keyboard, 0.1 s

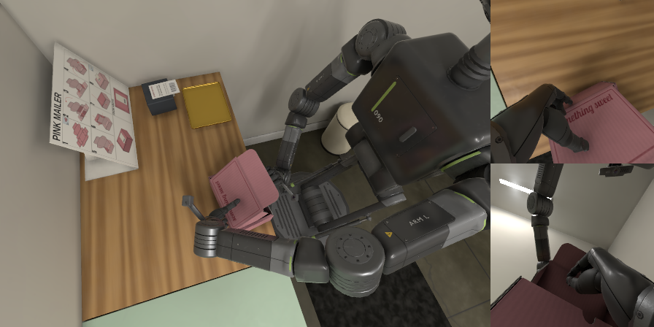R 86 731 248, -74 -26 -62, 27 -96 8, 0, tips 15 45 124, 16 56 127, 6 44 69, -10 41 61, -21 40 55. L -18 761 203, 53 54 65, 59 -79 18, 58, tips 15 7 124, 13 -87 128, 6 -43 74, -10 -40 66, -21 -39 60. Base. Camera 1665, 5 90 43, 100 -6 0

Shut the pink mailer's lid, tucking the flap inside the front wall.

L> z9 index 1 -2 0
